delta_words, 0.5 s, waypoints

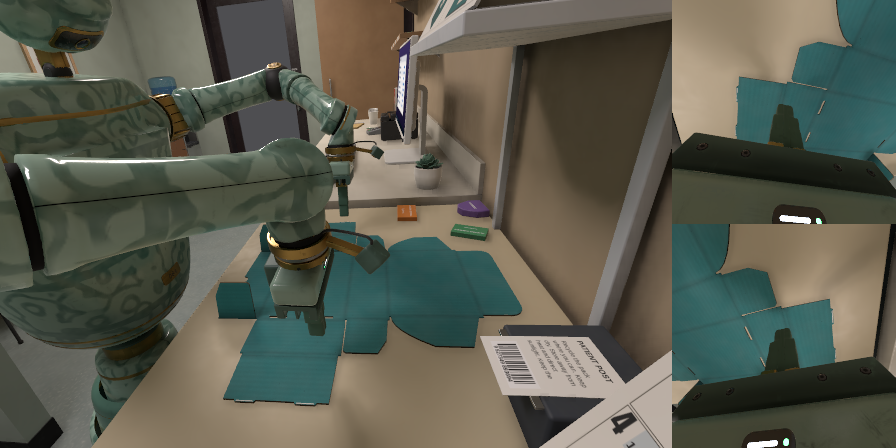R -52 301 340, 1 99 13, -16 13 -98, 0. L -7 300 726, -2 99 -13, -11 -13 -98, 0. Base. Camera 364, -4 42 91, 100 9 0

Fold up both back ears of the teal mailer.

R right 50 down 27 near 15 tipnear 8 cw 1 tipleft 1 L right 52 down 27 away 3 tipaway 7 tipright 1 B500500500
